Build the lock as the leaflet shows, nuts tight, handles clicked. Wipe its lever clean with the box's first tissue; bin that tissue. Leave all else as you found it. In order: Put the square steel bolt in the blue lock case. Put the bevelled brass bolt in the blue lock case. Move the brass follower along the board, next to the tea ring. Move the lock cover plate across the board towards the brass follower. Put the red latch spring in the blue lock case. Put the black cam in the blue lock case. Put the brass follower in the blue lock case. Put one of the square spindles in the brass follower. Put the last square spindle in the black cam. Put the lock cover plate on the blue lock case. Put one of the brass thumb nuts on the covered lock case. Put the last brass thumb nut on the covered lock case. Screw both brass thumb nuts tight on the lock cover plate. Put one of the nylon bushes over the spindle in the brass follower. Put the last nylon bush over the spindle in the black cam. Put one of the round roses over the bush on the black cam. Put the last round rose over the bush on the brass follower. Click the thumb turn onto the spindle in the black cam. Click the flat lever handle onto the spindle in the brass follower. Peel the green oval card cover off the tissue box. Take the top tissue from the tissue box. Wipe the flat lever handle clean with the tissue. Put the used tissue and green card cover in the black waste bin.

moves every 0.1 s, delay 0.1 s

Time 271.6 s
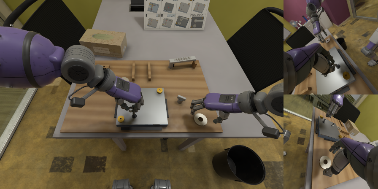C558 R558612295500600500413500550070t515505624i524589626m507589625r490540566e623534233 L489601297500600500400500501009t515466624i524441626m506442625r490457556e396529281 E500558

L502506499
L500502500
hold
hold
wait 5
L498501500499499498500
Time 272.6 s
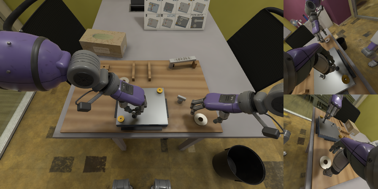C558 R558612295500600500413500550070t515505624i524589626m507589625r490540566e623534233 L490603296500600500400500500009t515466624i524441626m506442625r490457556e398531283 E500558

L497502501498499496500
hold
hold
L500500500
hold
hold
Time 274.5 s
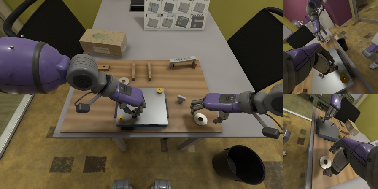C558 R558612295500600500413500550070t515505624i524589626m507589625r490540566e623534233 L490606296503600499400503499009t515466624i524441626m506443625r490457556e397533282 E500558

L500510500
L501512500
L501513501
L501511501
L500508501
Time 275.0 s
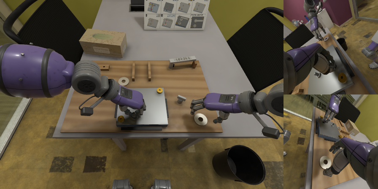C558 R558612295500600500413500550070t515505624i524589626m507589625r490540566e623534233 L490611297503600498400503499009t515466624i524441626m506443625r490457556e398535282 E500558

hold
L500501500
hold
hold
hold
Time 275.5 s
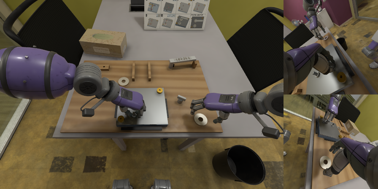C558 R558612295500600500413500550070t515505624i524589626m507589625r490540566e623534233 L490613297503600498400503499009t515466624i524441626m506443625r490457556e399537283 E500558

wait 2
Lt501493498i499504498m500503498
Lt499500500i500501500m500501500
Lt500501500i500499500m500499500
Lt500501500i500498500m500498500
Lt500502500i500498500m500498500
Lt500503500i500497500m500497500
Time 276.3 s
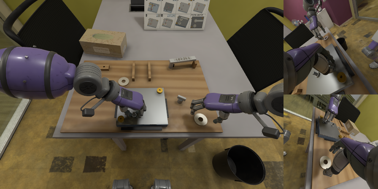C558 R558612295500600500413500550070t515505624i524589626m507589625r490540566e623534233 L490613297503600498400503499013t515468624i524439626m506441626r490457556e399537283 E500558

Lt500508500i500492500m500491500r500502504
Lt500509500i500494500m500492500r500503506
Lt500508500m500495500r500503507
Lr500501506
L500498500
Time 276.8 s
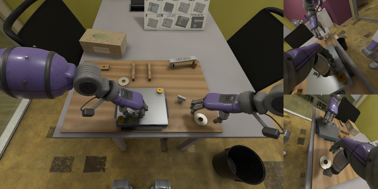C558 R558612295500600500413500550070t515505624i524589626m507589625r490540566e623534233 L490613297503600498400503499030t515477624i524432626m506432626r490460561e399537283 E500558

L500493500r500500502
L498484500t500497500r500500501e496488499
L494475501t500496500r500500501
R500500500 L483474505t500496500
L469480509
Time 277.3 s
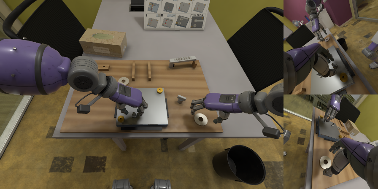C558 R558612295500600500413500550070t515505624i524589626m507589625r490540566e623533233 L489606297503600499400503499030t515476624i524432626m506432626r490460566e397532281 E500558

L458487512500500501500
L455490513
L454490513500500502500e480495472
L455491513e484495475
L457491512e487494478
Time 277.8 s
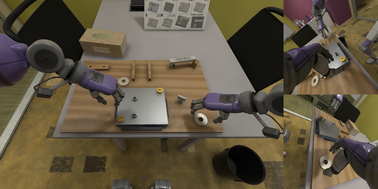C558 R558612295499600500413500550070t515505624i524589626m507589625r490540566e623534233 L467598303502600499400502499028t515474624i524432626m506432626r490460566e384528267 E500558

L462493511501501501500e490496482
L471494509
L481496506500500501500
L490498503
hold
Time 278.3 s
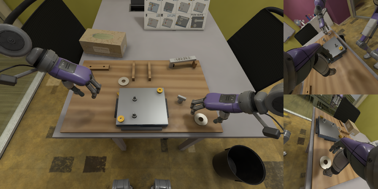C558 R558611295500600500413500550070t515505624i524589626m507589625r490540566e623533233 L449594308501600500400501500028t515474624i524432626m506432626r490460566e379527257 E500558

hold
L500500500
hold
R500502500t500504500i500496500m500495500 L500500500
R500506500
R500511500t500504500i500496500
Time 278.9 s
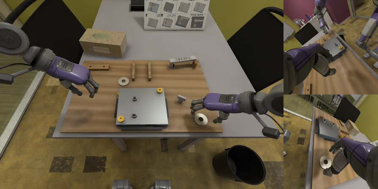C558 R558612295500600500413500550066t515507624i524587626m506587625r490540566e623534233 L448593309500600500400500499028t515474624i524432626m506432626r490460566e379527257 E500558

R499515500t500508500m500498500
R499515500t500501500
R500512499
R500508499
hold
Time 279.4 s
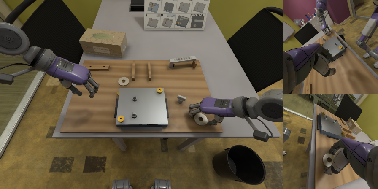C558 R557619295499600500413499550059t515510624i524585626m506584625r490540566e623538235 L448593308500600500400500499028t515474624i524432626m506432626r490460566e378527257 E500558

Rm500501500
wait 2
R501501500m500502501
R501500500t500503501i500498500m500498501
Rt500505500i500495500m500495500
hold
Rt500504500i500495500m500495500
Rt500504500i500495500m500495500
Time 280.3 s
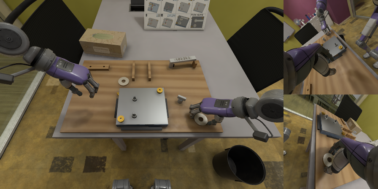C558 R558619295500600500413500550052t515513624i524580626m506579625r490540566e623538235 L448593308500600500400500499028t515474624i524432626m506432626r490460566e379527257 E500558

Rt500504500i500495500m500495500
Rt500504500i500495500m500495500
Rt500502500i500499500m500499500
Rt500506499i500498499m500498499r500500499
Rt501509499i499497499m500497499r500500497
hold
Rt501509499i500496500m500496499r500500497
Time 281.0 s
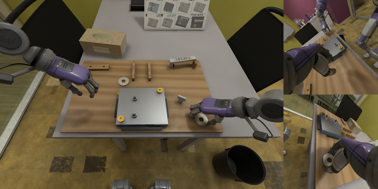C558 R558619295500600500413500550047t515515624i524576625m507576625r490540564e623538235 L448593309500600500400500499028t515474624i524432626m506432626r490460566e378527257 E500558

Rr500500497
hold
Ri499495499r500500497
R500499500
R500494500
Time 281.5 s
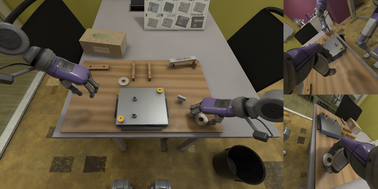C558 R558619295500600500413500550046t515515624i524576625m507576625r490540559e623538235 L448593308500600500400500499028t515474624i524432626m506432626r490460566e378527257 E500558

R500487500r500501498
R499475500
R495466500
R482468501500498500500t500509499r500501499
R468475501500496501500
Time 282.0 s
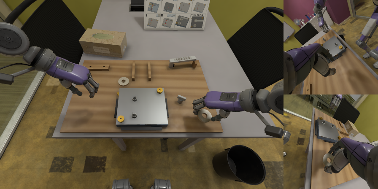C558 R556607295500600500413500550046t515515624i523576625m507576625r490541557e623533233 L448593309500600500400500499028t515474624i524432626m506432626r490460566e378527257 E500558

R456486501500495501500
R449495501500494500500e486535534
R446499502500494500500e480537540
R445499502500494500500
R447499501500494500500
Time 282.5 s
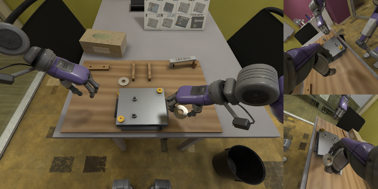C558 R530602296499600500409499540046t515515624i523576625m507576625r490542556e618547247 L448594309500600500400500499028t515474624i524432626m506432626r490460566e379527257 E500558

R447499500500494500500
R445498501500494500500
R447499502500494500500
R451500501500494501500
R458500500501495501500
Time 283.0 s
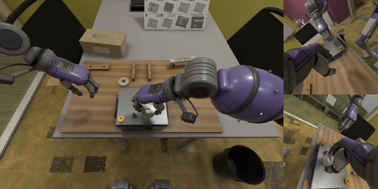C558 R500602296500600499404500530046t515515624i523576625m507576625r490542556e597565269 L448594309500600500400500499028t515474624i524432626m506432626r490460566e379527257 E500558

R473505500501497500500
R488509500
R496507500
R500502500
hold
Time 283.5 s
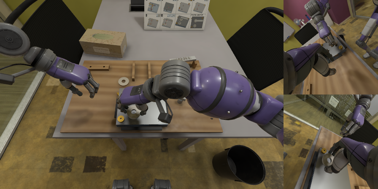C558 R490604296500600500403500526046t515515624i523576625m507576625r490542556e585570275 L448594309500600500400500500028t515474624i524432626m506432626r490460566e379527257 E500558

hold
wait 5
R500502500499500500500
R499504501
R499505501
R500507500
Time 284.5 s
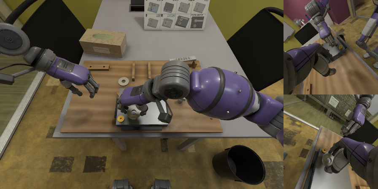C558 R490606296500600499403500526046t515515624i523576625m507576625r490542556e585571275 L448594309500600500400500499028t515474624i524432626m506432626r490460566e379527257 E500558

R500508500
R500507500
R500507500
R500507500
R500506500
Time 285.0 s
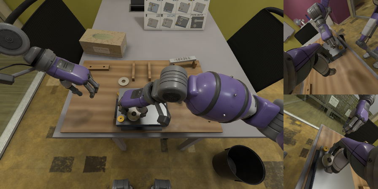C558 R490610296500600499403500526046t515515624i523576625m507576625r490542556e585572274 L448594309500600500400500499028t515474624i524432626m506432626r490460566e379527257 E500558

R500504500
R500502500
hold
hold
R500503500
R501506500t501506500i500497500m499497500e501498501
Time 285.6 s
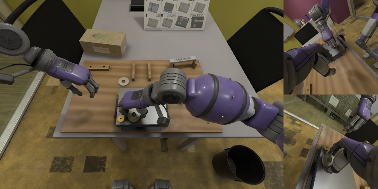C558 R490611296500600499403500526046t515515624i523576625m507576625r490542556e585573273 L448594309500600500400500499028t515474624i524432626m506432626r490460566e379527257 E500558

Rt500502500i500499500m500499500e501498502
R500501500t500499500i500501500m500501500
Rt500499500i500501500
Rt500498500i500502500m500502500
Rt500498500i500503500m500503500
Rt500495500i500506500m500507500r500499501
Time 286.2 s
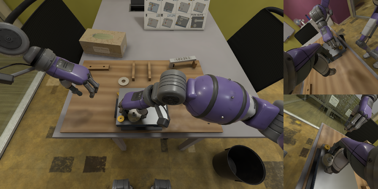C558 R490612296500600499403500526050t515513624i524578625m506577625r490542556e585572273 L448593309500600500400500499028t515474624i524432626m506432626r490460566e379527257 E500558

Rt500495500m500508500r500499505
Rt500495500m500507500r500499505
Rt500499500r500499506
R500499500t500501500i500501500m500503500r500499505 L501501501t500502500i500498500m500498500
R500495500 L504502505500502500500t500508500i500492500m500492500
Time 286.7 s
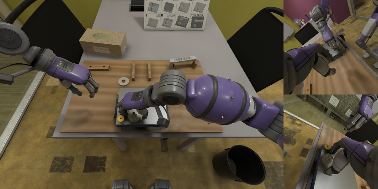C558 R490612296500600499403500526062t515508624i524583625m506586625r490540563e585572273 L448593309500600500400500499028t515474624i524432626m506432626r490460566e379527257 E500558

R501488501499499500500t501504500i500499500m500499500 L508505510500504500500t500513500i500487500m500487500
R504480502499496500500t501508500i500496500m500495500r500501498 L515509519500508500500t500517500i500484500m500484500
R511475504500492499500t500503500i500497500r500500501 L523513529500513500500t500514500i500487500m500487500
R525482509500482499500t500506500i500493500m500491500 L528515536500516500500
R537492515500472500500t500510500i500489500m500488500 L531517539500517500500
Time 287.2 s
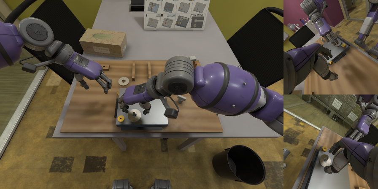C558 R494603297501600499401501516053t515514624i524580625m506582625r490540565e587568276 L456598319500600499401500515066t515493625i524413626m507413626r490460566e386529270 E500558

R544497518500466501500t500511500i500489500m500488500 L533518541501517500500e551513546
R547499519500464500500t500502500i500499500m500499500 L532518540501517500500
R547500518500465500500t500506498i500497499m500498499r500500497 L528516536501515500500i500499499
R547500518500464500500t500502500i500498500m500497500r500501500 L525516531501513500500
R546501518500465500500t500502500m500498500 L515514519501508501500
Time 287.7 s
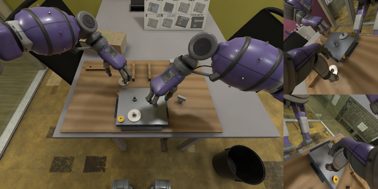C558 R518602307500600500411500454031t515525624i524570625m506572625r490540565e595557276 L473608340501600499411501545070t515496624i524411625m507411626r490460566e414538293 E500558

R546500518500464500500t500505500i499497500m500497500r500500498 L506513508500504501500
R540501515500469499500t500499500i500499500m500501500r500499500 L500507503
R533503512500474498500t500503500i500498500m500498500 L500503501501500500500
R522507508500483498500t500498500i500501500m500499500r500500502
R510510504500492499500i500501500
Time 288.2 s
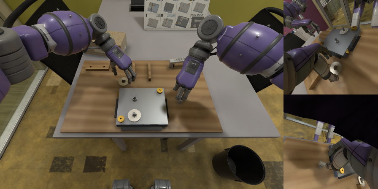C558 R539603315499600500450500414026t515527624i524567625m506569625r490540565e593553281 L476612343501600499414501550070t515496624i524410625m507411626r490460566e426542297 E500558

R503508501
hold
hold
R500500500500500499500
hold
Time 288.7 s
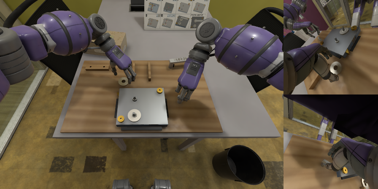C558 R541606316499600500453500412028t515525624i523568625m506568625r490540566e591554281 L476612343500600500414501550070t515496624i524410625m507411626r490460566e426542297 E500558

hold
L500503500t500495500i500505500m500505499
L500508500i499504500m500502499
L500513500t500499500m500501500
L499516500t500498500i500502500m500502500
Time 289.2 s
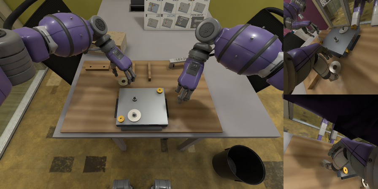C558 R541605316500600500453500412028t515525624i523568625m506568625r490540566e591554281 L476615343500600500414501550063t515492624i524414625m507414625r490460566e427543297 E500558

L500514500t500492500i500505500m500505500r500500498
L500509500t500498500i500502500m500501500r499500500
L500505500t500501500i500499500r500500501
Lm500499500r500500501
Lt499504500
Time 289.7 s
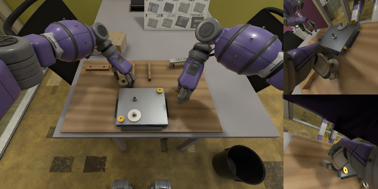C558 R541605316500600500453500412028t515525624i523568625m506568625r490540566e591554282 L476620343500600500414500550057t516488624i524416625m507416625r490460566e429547297 E500558

hold
Lt499504500
L499501500t499505500
L499500500t499499500i500503500m500503500
Lt499496500i500505500m500505500
Li500505500
Lt500496500i500505500m500505500
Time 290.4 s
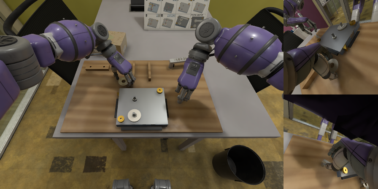C558 R541606316500600500453500412028t515525624i523568625m506568625r490540566e591554281 L476620343500600500414500550054t515488624i524419625m506419625r490460566e429547297 E500558

L500500500t500496500i500505500m500505500
Lt500496500i500505500m500505500
Lt500501500i500504500m500505500
Lt500497500i500500501m500501500
Lt500491499i500501500m500502499r500500498
Lt501489499r500500497
Li500505499m500504499r500500497
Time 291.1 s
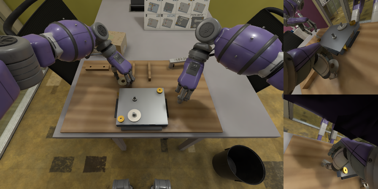C558 R541605316500600500453500412028t515525624i523568625m506568625r490540566e591554281 L476620343500600500414500550047t515486625i524424626m506424625r490460566e429547297 E500558

Lm500505499r500500497
Lr500500497
Lr500500497
Lr500499497
L500499500
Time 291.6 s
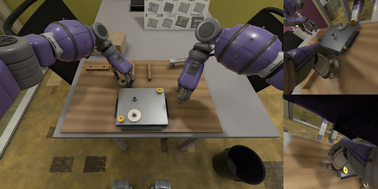C558 R541605316500600500453500412028t515525624i523568625m506568625r490540566e591554281 L476620343500600500414500550046t515485624i524424625m507424625r490460560e429547297 E500558

L500493500e497493502
L500486500r500499498e494488502
L500474499500499500500
L502465496500496500500
L508468486500488500500
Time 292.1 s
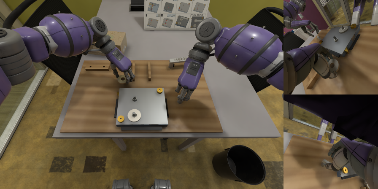C558 R541605316500600500453500412028t515525624i523568625m506568625r490540566e591554281 L476613343500600500413500550046t515485624i524424625m507424625r490458557e426542297 E500558

L514477474500479500500
L519486463500470500500e457477481
L522494457500465500500e465471482
L521498460499469499500e479470488
L516499469499477498500
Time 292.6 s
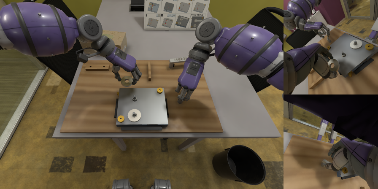C558 R541605316500600500453500412028t515525624i523568625m506568625r490540566e591554281 L484602328499600501400499508046t515485624i524424625m507424625r490458557e406529289 E500558

L514500474500480499500
L510504481500484499500
L506508488499491499500
L503508495499496500500
hold
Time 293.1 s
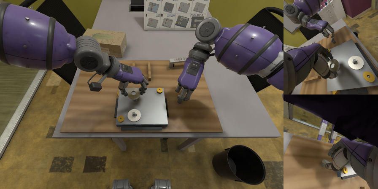C558 R541605316500600500453500412028t515525624i523568625m506568625r490540566e591554282 L490603316501600500403501475046t515485624i524424625m507424625r490458557e406517289 E500558

hold
R500500500
hold
L500500500
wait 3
L500502500e497504499
L500504500e497508499
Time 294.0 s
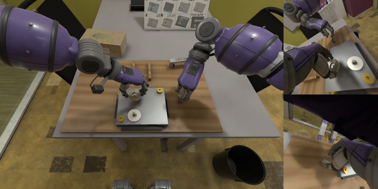C558 R541605316500600500453500412028t515525624i523568625m506568625r490540566e591554281 L491604315500600500403500474046t515485624i524424625m507424625r490458557e407517290 E500558

L500506500e497510499
L500507500e497511499
L500508500
L500507500
L500507500
